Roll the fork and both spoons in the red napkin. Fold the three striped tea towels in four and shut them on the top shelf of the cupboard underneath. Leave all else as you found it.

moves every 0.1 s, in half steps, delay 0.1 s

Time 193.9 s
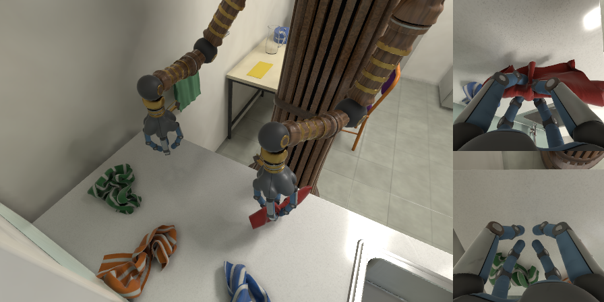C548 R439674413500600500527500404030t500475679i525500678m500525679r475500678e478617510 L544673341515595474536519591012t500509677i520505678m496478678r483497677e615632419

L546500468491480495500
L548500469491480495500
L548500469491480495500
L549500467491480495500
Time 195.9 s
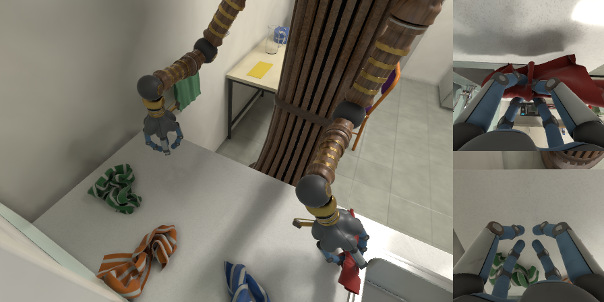C548 R439674413500600500527500404030t500475679i525500678m500525679r475500678e478617510 L595676306556577470482547587011t500509677i519504678m497479678r483497677e612631415

L529506485
L517502494499500497500
L507500498
hold
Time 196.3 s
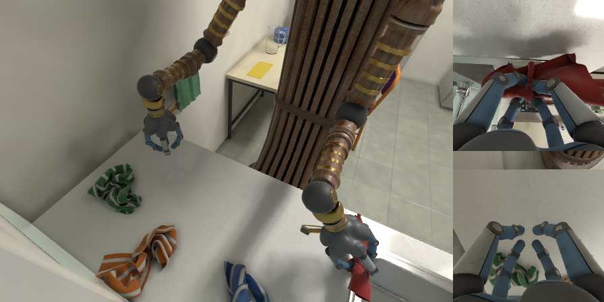C548 R439674413500600500527500404030t500475679i525500678m500525679r475500678e478617510 L601677303559574468484550585011t500509677i519504678m497479678r483497677e614631414

hold
hold
L501502503498500499500
L499508504
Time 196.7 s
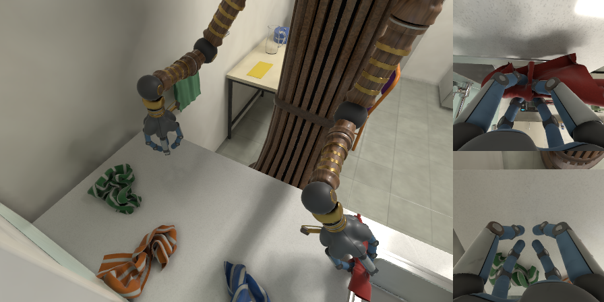C548 R439674413500600500527500404030t500475679i525500678m500525679r475500678e478617510 L601677303559574468484550585011t500509677i519504678m497479678r483497677e614631414

L498512506499502497500
L496512505497500497500
L493512506
L491514507
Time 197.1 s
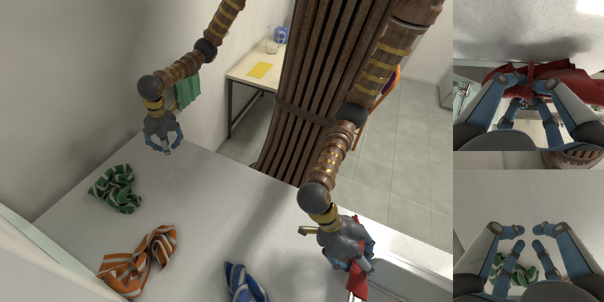C548 R439674413500600500527500404030t500475679i525500678m500525679r475500678e478617510 L600680303561572466485552584010t500509677i519504678m497479678r483497677e614631415

L491512507500502500500
L488510508
L488510508500500500500
L490510509
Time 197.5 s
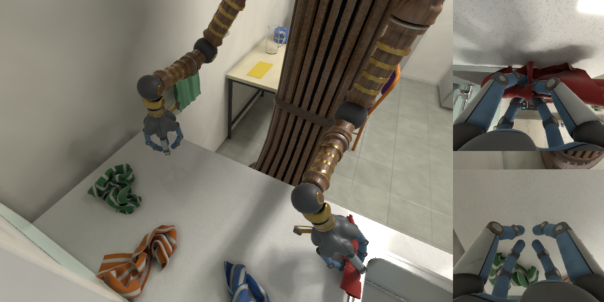C548 R439674413500600500527500404030t500475679i525500678m500525679r475500678e478617510 L597683305561572466486552584010t500509677i519504678m497479678r483497677e614631415

L490510509
L490508509
L488508508501500503500
L488508508
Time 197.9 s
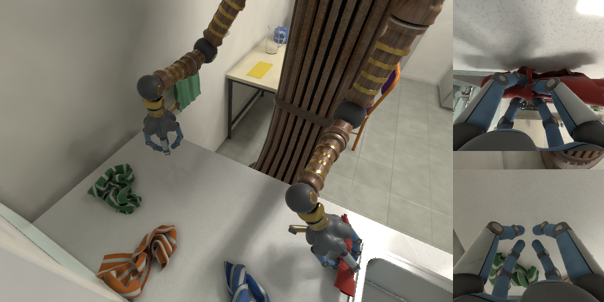C548 R439674413500600500527500404030t500475679i525500678m500525679r475500678e478617510 L594685307561572466485552584010t500509677i519504678m497479678r483497677e613631415

L488508508503500503500
L488506508
L488506508501500503500
L488506510502500505500
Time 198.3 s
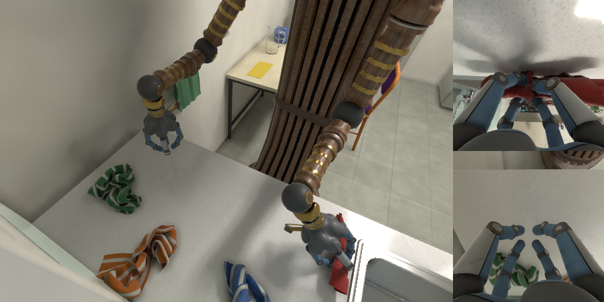C548 R439674413500600500527500404030t500475679i525500678m500525679r475500678e478617510 L591687308559573467485550585010t500509677i519504678m497479678r483497677e612631415

L488506510503500508500
L490504509505500510500
L491502507506500511500
L493502506505500508500
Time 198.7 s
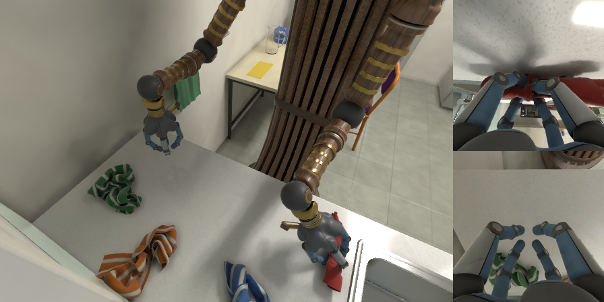C548 R439674413500600500527500404030t500475679i525500678m500525679r475500678e478617510 L588688310556577469482548586010t500509677i519504678m497479678r483497677e612631415

L496502505504500506500
L498502506502500505500
hold
L502500501
